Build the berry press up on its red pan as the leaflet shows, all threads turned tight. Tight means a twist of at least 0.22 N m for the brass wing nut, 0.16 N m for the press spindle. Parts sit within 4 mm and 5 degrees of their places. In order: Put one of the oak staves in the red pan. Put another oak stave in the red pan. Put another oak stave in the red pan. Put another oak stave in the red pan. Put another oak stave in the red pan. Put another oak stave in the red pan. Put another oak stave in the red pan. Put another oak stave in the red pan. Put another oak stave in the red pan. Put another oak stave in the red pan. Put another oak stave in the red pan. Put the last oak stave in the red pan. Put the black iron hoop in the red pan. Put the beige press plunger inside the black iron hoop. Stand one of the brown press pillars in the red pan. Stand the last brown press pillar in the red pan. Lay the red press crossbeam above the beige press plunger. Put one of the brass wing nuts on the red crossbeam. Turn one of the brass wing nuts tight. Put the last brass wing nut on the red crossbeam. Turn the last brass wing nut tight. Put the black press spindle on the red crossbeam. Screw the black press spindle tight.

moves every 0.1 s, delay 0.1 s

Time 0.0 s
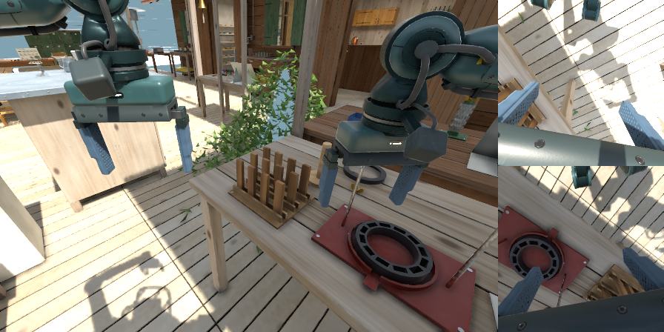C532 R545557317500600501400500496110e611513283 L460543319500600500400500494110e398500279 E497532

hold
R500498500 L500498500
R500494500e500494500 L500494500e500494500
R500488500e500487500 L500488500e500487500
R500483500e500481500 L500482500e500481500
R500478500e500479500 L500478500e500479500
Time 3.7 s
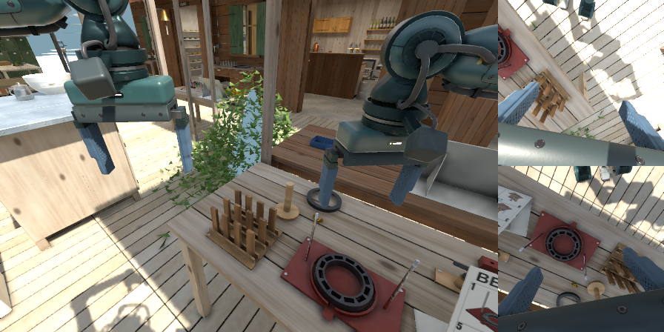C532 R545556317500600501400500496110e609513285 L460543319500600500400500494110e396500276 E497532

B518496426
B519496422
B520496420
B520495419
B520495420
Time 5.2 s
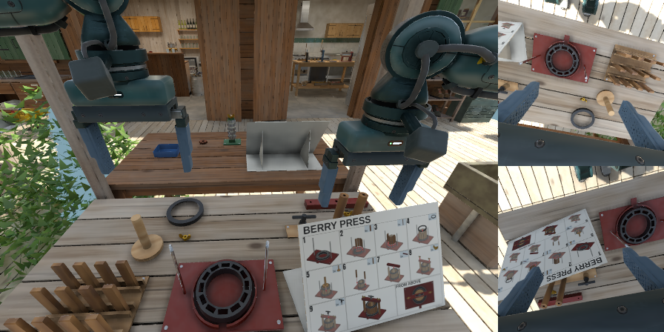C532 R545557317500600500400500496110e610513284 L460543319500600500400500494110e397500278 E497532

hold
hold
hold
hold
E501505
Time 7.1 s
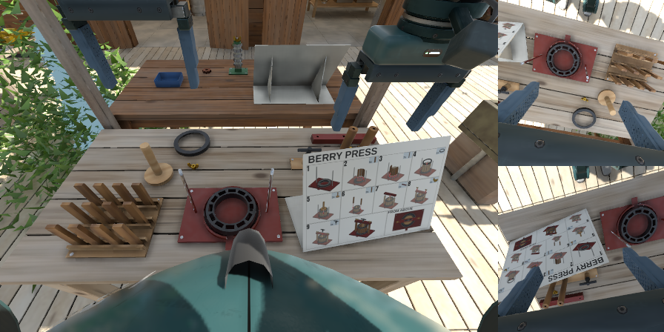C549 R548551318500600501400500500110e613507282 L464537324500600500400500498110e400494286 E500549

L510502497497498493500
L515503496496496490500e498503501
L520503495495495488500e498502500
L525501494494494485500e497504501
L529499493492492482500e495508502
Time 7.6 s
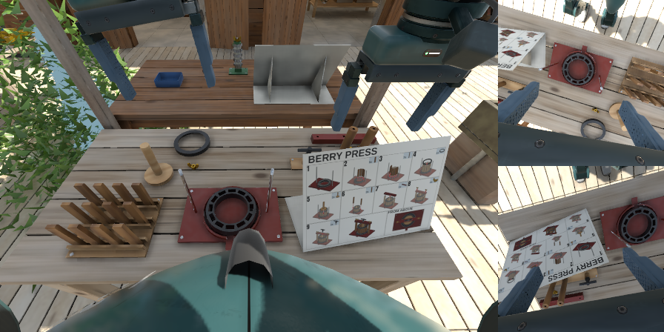C548 R548551318500600501400500500110e613507282 L472539322517598494402516492110e399495286 E500549

L532496494490490479500e494509502
L535492494488488477500e493510502
L537486495486485475500e493510502
L537480498484483473500e492511501
L535474503481481472500e492512501
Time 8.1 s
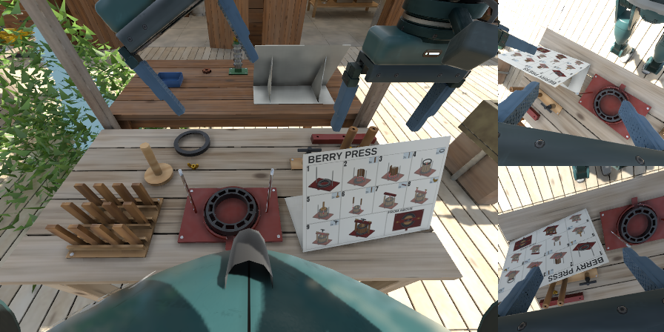C549 R548551318500600501400500500110e613507282 L490534319557581484420549464110e396500287 E500549

L533469509478478471500e492513501
L528465517475476470500e491515501
L521462525472474470500e490516501
L512461534470472471500e490516500
L503464543467471471500e490516499
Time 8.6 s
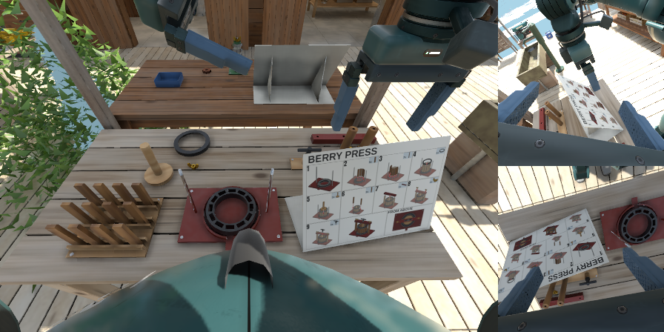C549 R548551318500600501400500500110e613507282 L504517328594533493476550417110e392506288 E500549

L492470552464469471500e491516499
L481480560462468472500e490516498
L471492564460468473500e490517498
L462506565458467474500
L454521562457467476500
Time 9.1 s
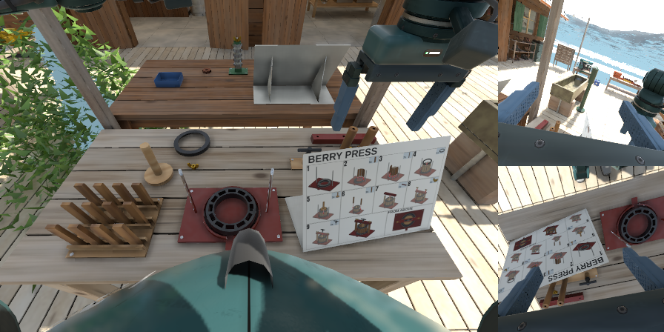C548 R548551318500600501400500500110e613507282 L496506357591495541540482410110e387514287 E500549

L448536556457467477500
L444550547456467479500e491517496
L442563536456467481500
L442572522456468484500
L445576507457469486500e492514494
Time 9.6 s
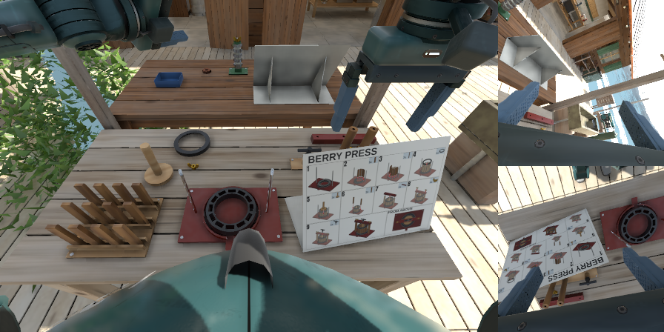C549 R548551318500600501400500500110e613507282 L467531381552518584553416486110e383522285 E500549

L450576492458470488500
L455576480460472490500
L458570471462474493500
L459561466464477498500e495510495
L459548466468480502500
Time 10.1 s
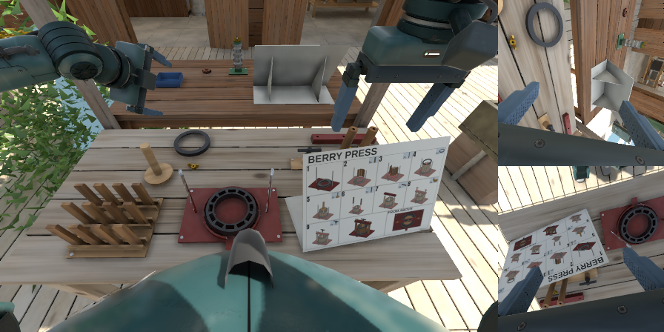C549 R548551318500600500400500500110e613507282 L442570372518571568522429567110e379528282 E500549

L459537467471484504500
L462527469474488504500
L467521470476492503500
L473516471478494502500e497504496
L478511472481495502500e497505496
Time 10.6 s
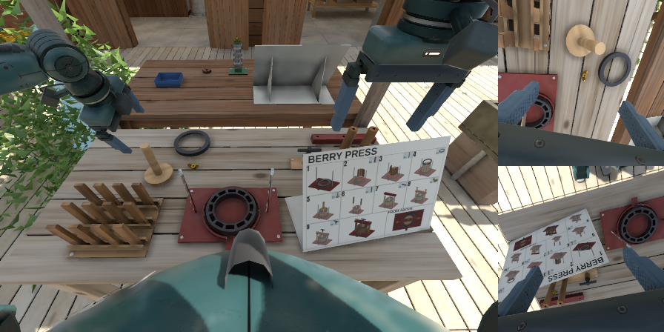C548 R548551318500600501400500500110e613507282 L423586355501596528504472596110e377531279 E500549

L483507475484496501500
L487504480486498500500
L491503484489498500500
L494502488492499500500
L496501493495499500500
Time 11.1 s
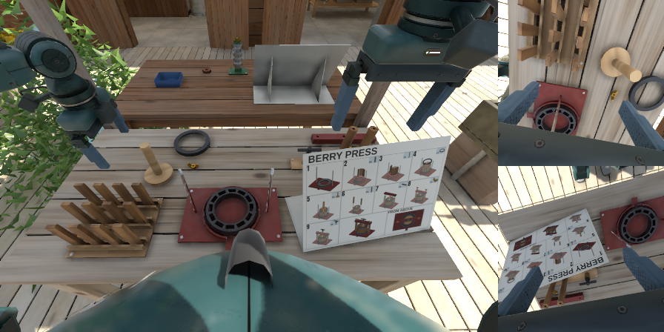C549 R548551318500600501400500500110e613507282 L415589343500600503498497600110e376532277 E500549

hold
hold
R506501499501504501500 L501508500500500500460
R513502499502509502500 L500518500500500500460
R526505497503517503500 L500532500500500500460
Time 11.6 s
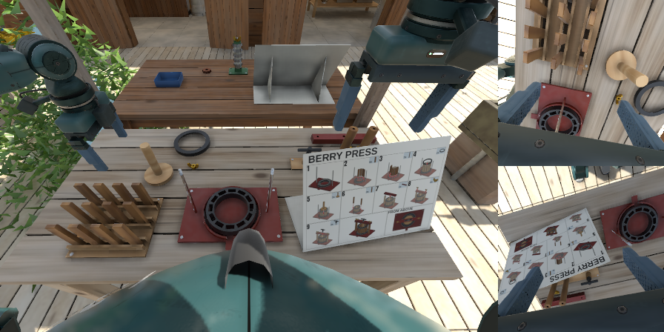C549 R550551318499600501400499504110e614507281 L415592342500600500498500600101e376533277 E500549

R536507496504524504500 L500543501501500500460
R544508495505528505500 L501550500500500500460
R547507496506530505500 L501549500500500500460
R549508496506532506500 L500538500501500500460
R549508495506532506500 L500524500501500500467
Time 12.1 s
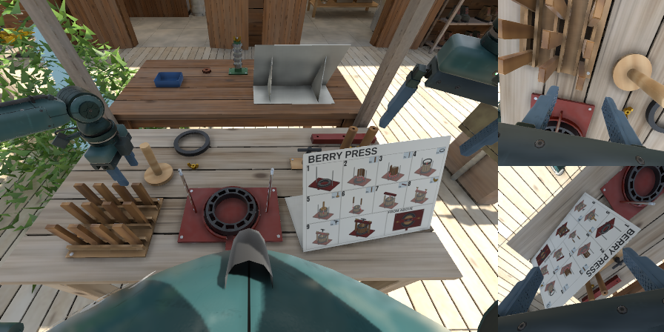C549 R571555316494599512413489549110e627519264 L415615342500600499498501600056e377540279 E500549

R549508494506532505500 L500511500
R549508495506532505500
R549508496506531505500
R549508496506531505500
R547508495505530505500e498527471
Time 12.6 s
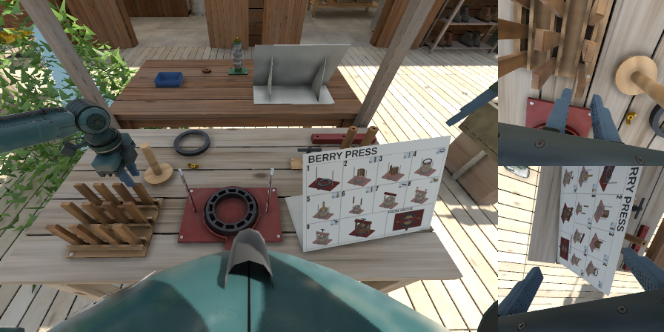C549 R597559313495596527456474586110e634536241 L415619342500600500498500600028e377543280 E500549

R542507496505527505500
R531504498504520503500
R520503498502513502500
R509501499501506501500
hold
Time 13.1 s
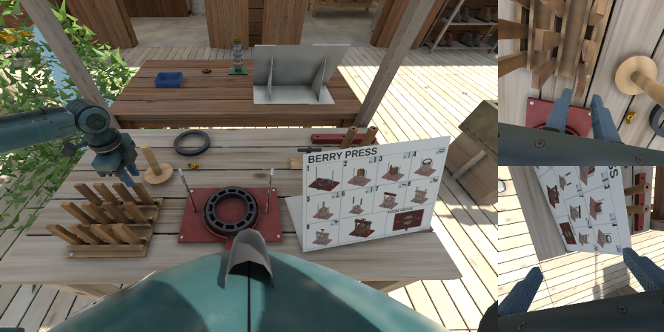C548 R614562311500594534493466594110e633547230 L415619342500600500498500600028e377543280 E500549

R500500500
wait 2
L500504500
L500509500499501500500
L499515499
L500518499499500501500e504504505
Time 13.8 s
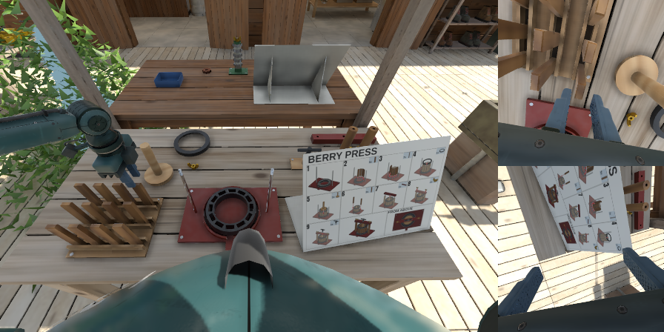C548 R614562311500594535493466594110e633547229 L415621342500600500499500600028e377543280 E500549

L500516500e503501504
L500511500
L500506500
hold
hold
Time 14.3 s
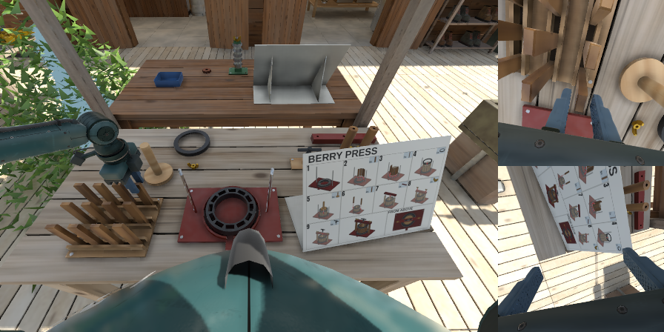C549 R614562311500594534493466594110e633547229 L415628342499600499499501600028e379545282 E500549

L500500500500500500472
hold
hold
hold
hold
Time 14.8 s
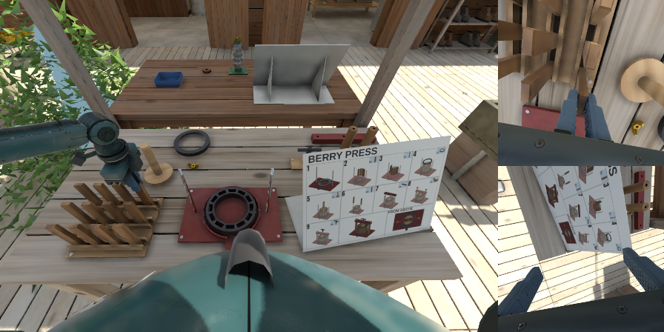C549 R614562311500594535493466594110e633547229 L415628342499600499499501600012e379545282 E500549

hold
L500499500
L500493500
L500485500
L502474501500501500500
L507466502500503500500
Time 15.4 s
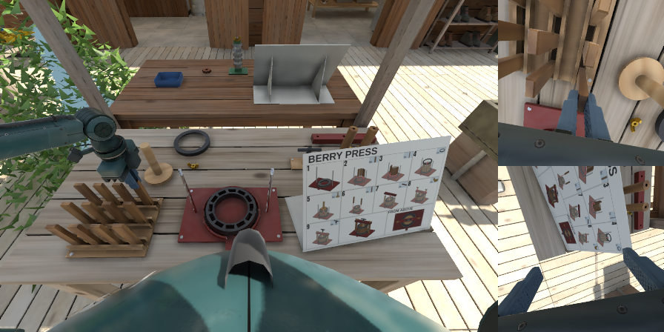C549 R614562311500594535493466594110e633547229 L415624342499600499499501600011e378544281 E500549

L520469506500507500500
L534478509500512500500
L544487512500516500500
L548492514500518500500e526495530
L550493514500518500500
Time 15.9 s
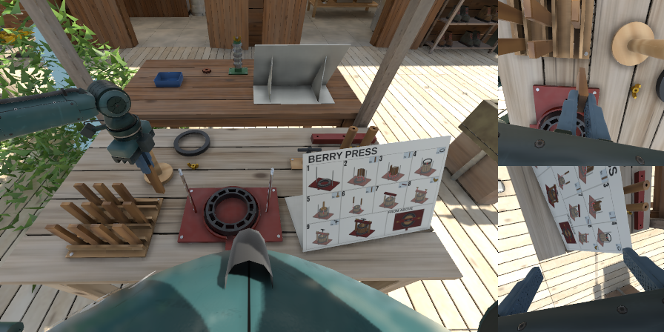C549 R614562311500594534493466594110e633547229 L430611346499600499518501598011e383540287 E500549

L551493514500518500500
L551493511500518500500
L551494508500518500500
L551494504500519499500
L551494500500519499500e533496518
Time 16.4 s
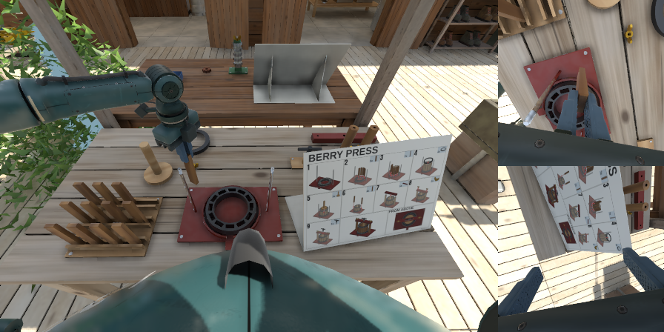C549 R614561311500594535493466594110e633546230 L457607352499600499550502587011e400538302 E500549

L550494495501518500500
L550493492501518500500
L551494488500518500500
L550495487500518500500
L544500488500516500500
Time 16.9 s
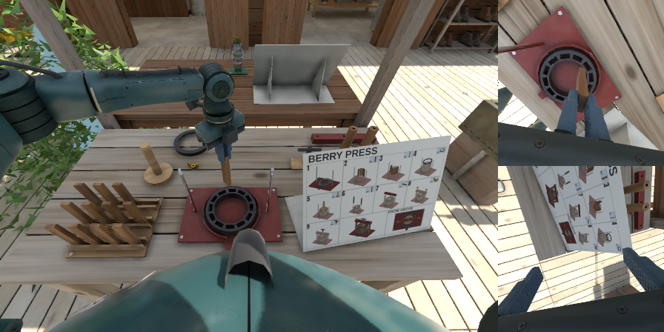C549 R614562311500594534493466594110e633547230 L484604349499600499576501565011e418538311 E500549

L536508491500513500500e529504506
L522522495500508499500e519510503
L511532497500504499500e511515501
L503530499
L500520500
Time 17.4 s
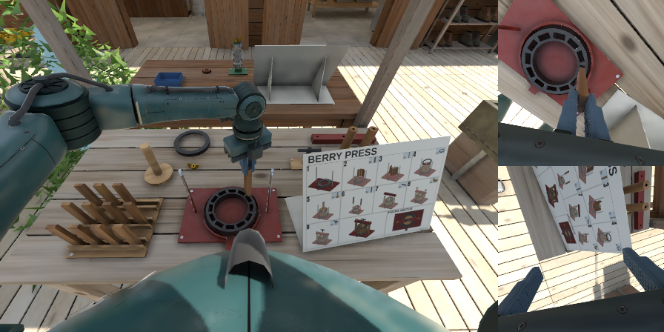C548 R614562311500594534493466594110e633547229 L498614345499600499586501551011e431543314 E500549

L500509500
hold
L500500500
hold
L500501500
L500504500
L501508499
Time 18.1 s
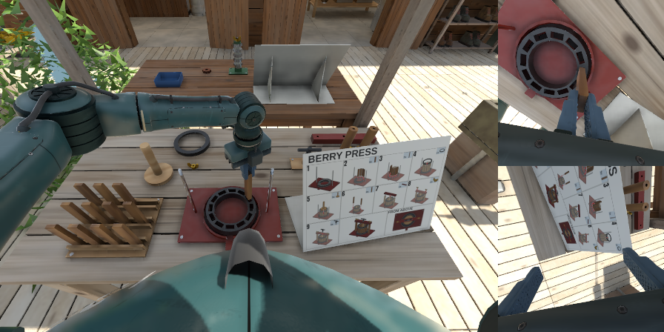C549 R614562311500594535493466594110e633547229 L498618345499600500586501551011e431546314 E500549

L501512499
L500515499
L499516500
L500515500
L500510500
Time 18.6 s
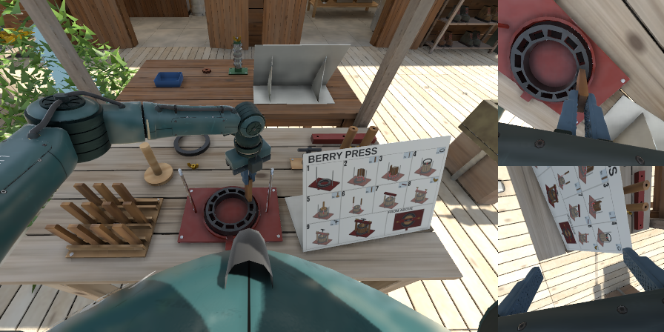C549 R614562311500594535493466594110e633547229 L498624345500600500586501551011e432549313 E500549

hold
hold
L500500500500500500517
hold
hold
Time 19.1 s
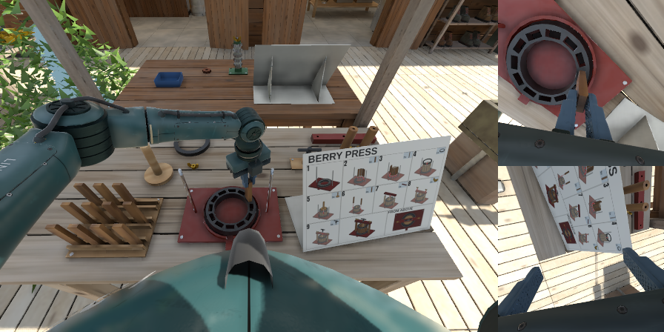C549 R614562311500594535493466594110e633547229 L498627345499600500586501551018e433551313 E500549

hold
L500499500
L500493500
L499485501500499500500
L495476501500498500500
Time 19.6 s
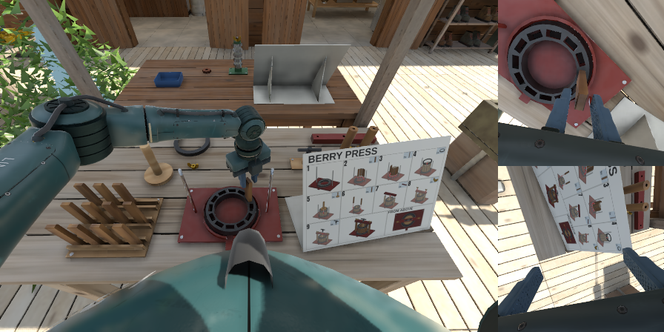C549 R614562311500594535493466594110e633547229 L498625345499600500586501551028e433550313 E500549

L489471502500496500500e486482500
L475478506500492500500e478484498
L462490509500488500500e468491494
L452499511500485500500e465497492
L449502512500484500500e464499489
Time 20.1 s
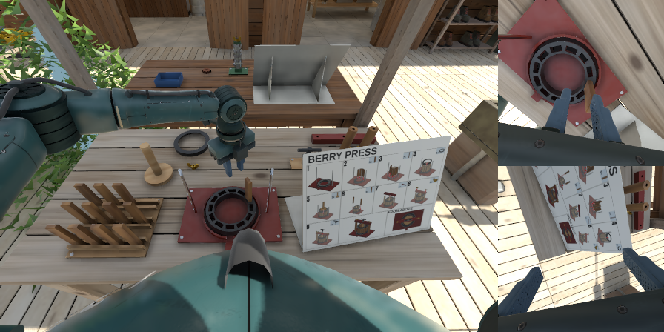C548 R614562311500594534493466594110e633547229 L486615348500600500577500563028e423543312 E500549

L448502512499484500500e465499487
L448503511499483500500e467498486
L447503509500483500500
L448503504500483501500
L449504495500482501500
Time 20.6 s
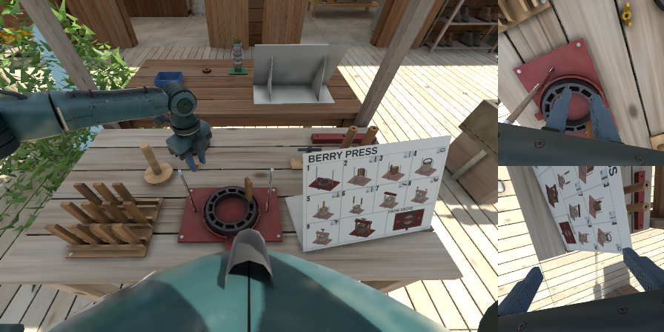C549 R614562311500594534493466594110e633547229 L457616353500600500555500584028e405542305 E500549

L450504486500481500500
L453503478500482500500
L456503471500483500500e464495467
L459503466499483500500
L461502464499483501500
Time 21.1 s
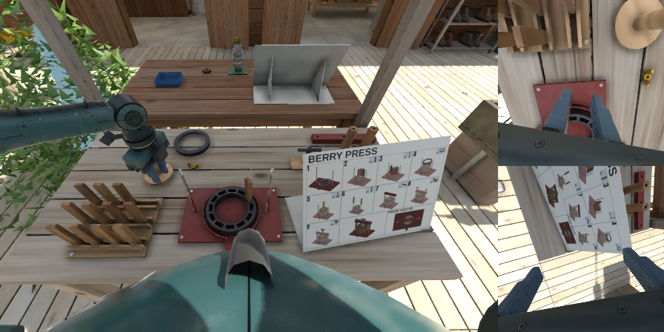C549 R614562311500594535493466594110e633547229 L432619342500600500524500597028e386543290 E500549

L463503465499484501500
L466503469500486500500
L475502477500490500500
L485501485500494500500
L493501493499497500500
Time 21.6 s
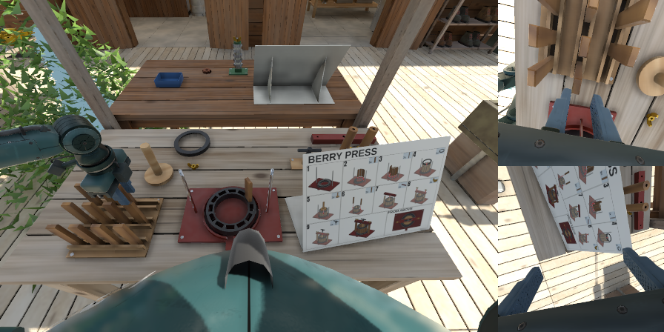C548 R614562311500594535493466594110e633547229 L416619327499600500500500600028e372542271 E500549

hold
hold
hold
L500504500
L501508500
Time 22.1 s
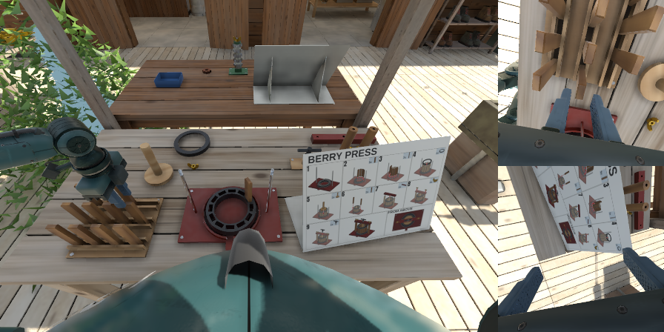C548 R614562311500594535493466594110e633547229 L415620325499600499498501600028e371542269 E500549

L501514500
L501516500
L500515500
L499511500
L500506500
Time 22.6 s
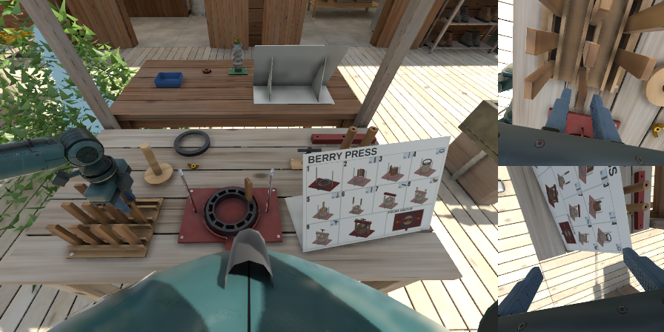C549 R614562311500594535493466594110e633547229 L415627325499600499498501600028e372544270 E500549

hold
hold
L500500500500500500472
hold
hold
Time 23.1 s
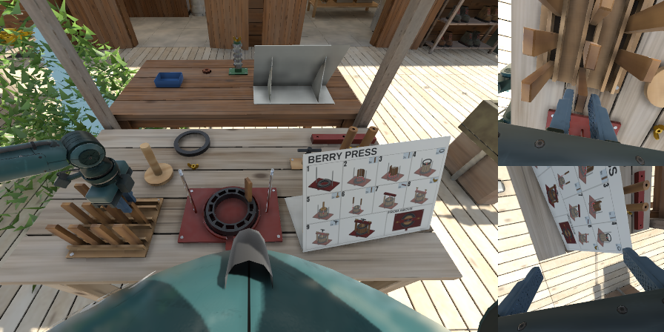C548 R614562311500594535493466594110e633547229 L415628325499600499498501600017e372544271 E500549

hold
L500498500
L500492500
L501484500
L503471502
